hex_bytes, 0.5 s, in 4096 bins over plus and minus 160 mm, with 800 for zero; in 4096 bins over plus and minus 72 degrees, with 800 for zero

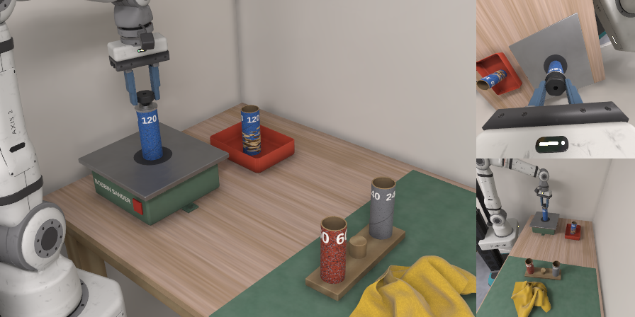R -223 542 1229, 0 100 0, -89 0 -46, 37. Camera 773, -3 50 87, 100 6 0

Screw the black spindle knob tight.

8007FC8028057FDBB285D
